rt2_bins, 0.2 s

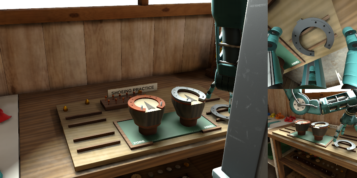R 351 -301 955, 0 0 -100, -89 -45 0, 148, tips 0 -85 153, 74 42 153, -73 42 153. Base. Camera -417 442 1417, 85 -36 -38, -39 -92 0

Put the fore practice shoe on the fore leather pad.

0 127 128 128 128 128 127 0 128 128 128 128 128 128 128 128 128 128 128 128
